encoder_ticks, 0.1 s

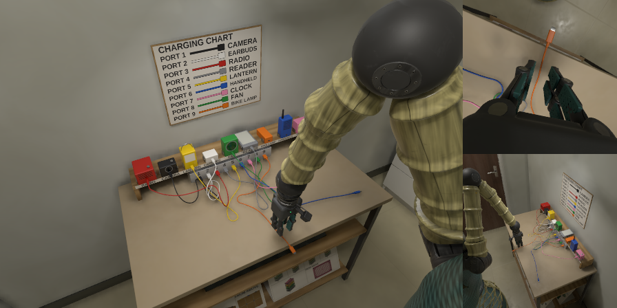R joints 152 -9 -24 143 58 -20 156, 453 -352 62, 5 -5 -100, 76 65 0, 28. Torso joints 477. Base. Camera 477 211 852, 18 -74 -64, -98 -19 -5
3779,1946,1774,3672,2708,1826,3825,28,477,0,0,2048

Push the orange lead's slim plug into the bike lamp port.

3777,1947,1781,3676,2721,1834,3831,28,477,0,0,2048
